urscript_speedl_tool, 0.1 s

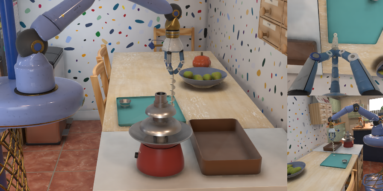R 119 485 1693, 0 100 0, 40 0 92, 2, tips 0 -8 146, 5 3 146, -11 7 146. Base. Camera 717, 0 33 94, 100 1 0

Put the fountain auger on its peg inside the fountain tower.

speedl(in_tool([-0.028, -0.117, -0.151, 0.01, 0.03, 0.04]), a=5)
rq_move(255)
set_thumb([0.000, 0.000, 0.000])
set_index([0.000, 0.000, 0.000])
set_middle([0.000, 0.000, 0.000])
set_base([0.000, 0.000, 0.00])
